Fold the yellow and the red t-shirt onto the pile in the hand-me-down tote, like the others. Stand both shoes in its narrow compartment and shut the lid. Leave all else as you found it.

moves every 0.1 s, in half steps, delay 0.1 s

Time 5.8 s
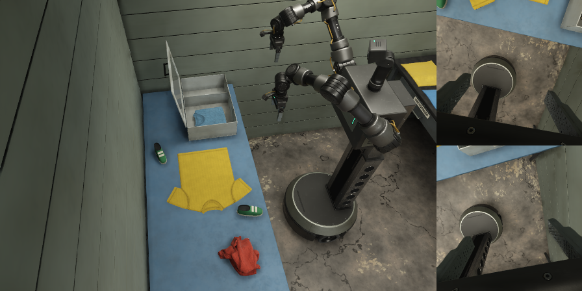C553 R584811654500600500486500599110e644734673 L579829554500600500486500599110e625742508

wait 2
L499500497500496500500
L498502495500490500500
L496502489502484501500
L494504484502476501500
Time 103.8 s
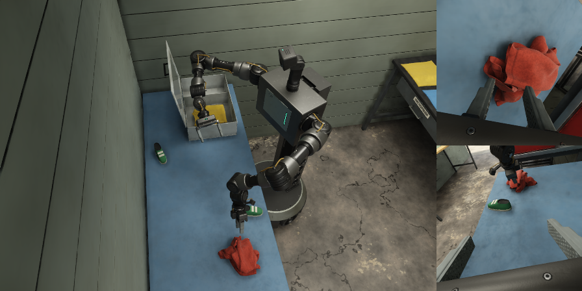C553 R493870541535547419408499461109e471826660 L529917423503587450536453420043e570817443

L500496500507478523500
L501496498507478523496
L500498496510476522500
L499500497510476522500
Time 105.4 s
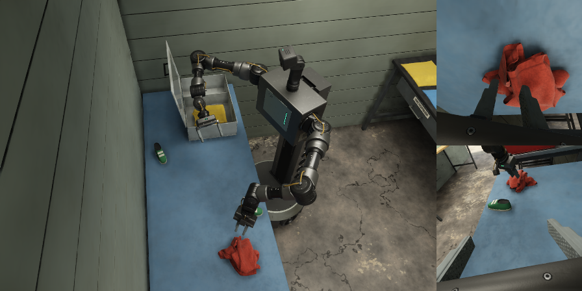C553 R493870541535547419408499461109e471826660 L528915419474589463591510460032e596820428

L500500491510476522500
L498500490507478523496
L498502490506482520500
L496508489504486515496
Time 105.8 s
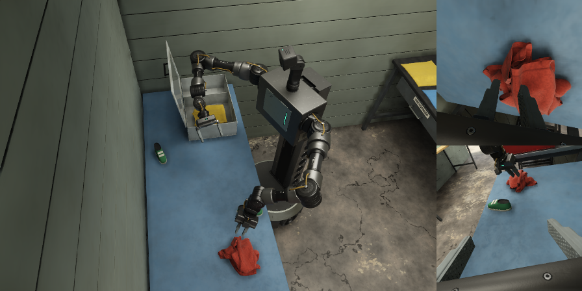C553 R493870541535547419408499461109e471826660 L528915417466587464593526475028e602823426

L492520488503492508500
L486530487
R500500500 L488530488
L491522491
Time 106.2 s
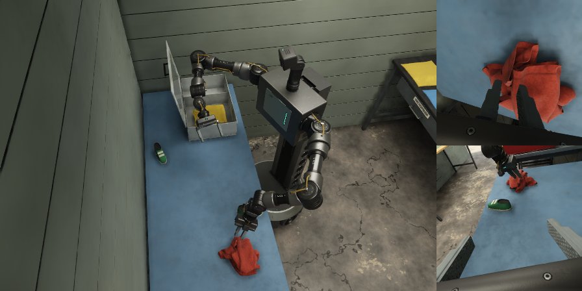C553 R493870541535547419408499461109e471826660 L526920415465586464593529479024e602827426

hold
hold
hold
hold
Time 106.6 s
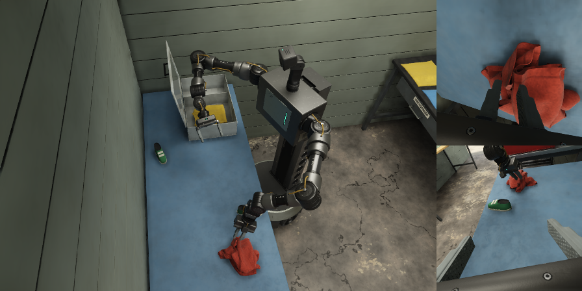C553 R493870541535547419408499461109e471826660 L526922414465586464593529479024e601828426

hold
L498502499
L494502499
L489506499
L487508499498500499500
L488512497
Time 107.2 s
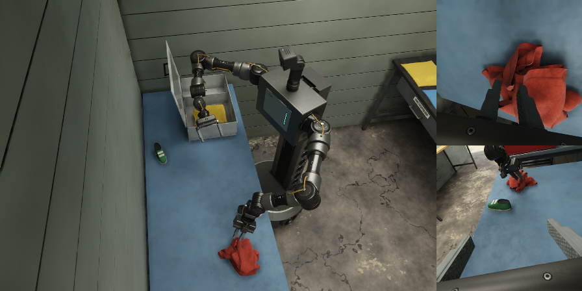C553 R493870541535547419408499461109e471826660 L524922414465586464593529479024e599829427

L489514495
L490518493
L490518493
L493518492
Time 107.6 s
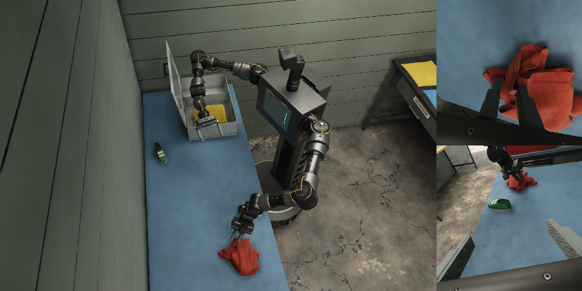C553 R493870541535547419408499461109e471826660 L522926413465586463593529479024e597831428

L495516491
L499514493
L500510496
hold
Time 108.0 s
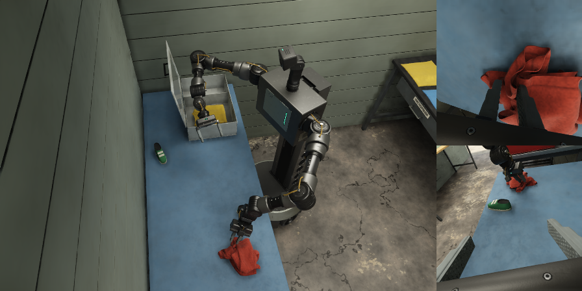C553 R493870541535547419408499461109e471826660 L521929412465586463593529479024e596833428

hold
hold
L500498500500500500491
hold
hold
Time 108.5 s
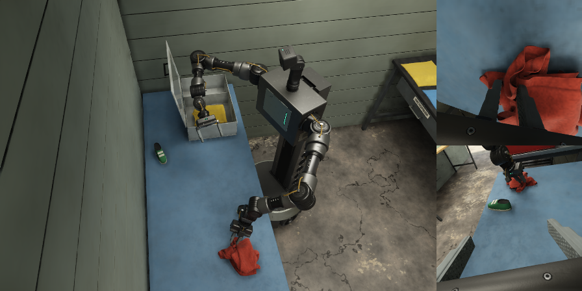C553 R493870541535547419408499461109e471826660 L521929411465586463593529479017e596833428

hold
L500500500500500500493
hold
L500500500500500500503
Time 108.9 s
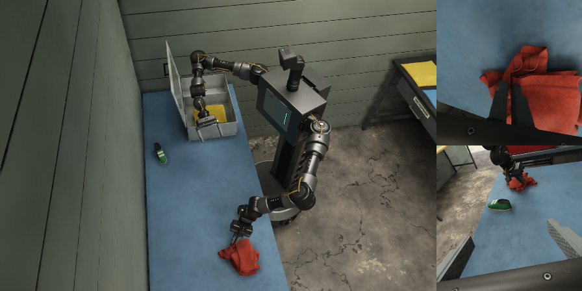C553 R493870541535547419408499461109e471826660 L521929411465586463593529479006e596833428

hold
L500500500500500500495
hold
hold
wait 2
